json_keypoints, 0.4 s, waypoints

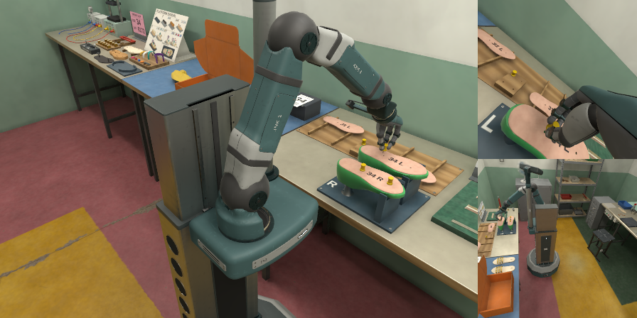R 108 534 153, 0 1 -100, 12 99 1, 5, tips 15 36 124, 24 54 125, 7 57 126. Base. Camera 558 -409 748, -65 52 -55, 64 77 -4
{"arm": {"points": [108.1, 533.3, 273.4, 106.1, 521.8, 153.3, 109.2, 546.3, 153.4], "thumb": [15.1, 35.9, 124.3], "index": [23.8, 54.3, 124.8], "middle": [6.5, 56.8, 125.6]}, "base": [0.0, 0.0, 0.000]}

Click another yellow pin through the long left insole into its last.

{"arm": {"points": [108.6, 534.3, 271.8, 107.2, 524.2, 151.8, 109.7, 544.1, 151.7], "thumb": [14.3, 40.2, 123.2], "index": [23.1, 52.6, 124.4], "middle": [5.9, 52.9, 123.9]}, "base": [-0.2, 0.0, 0.000]}
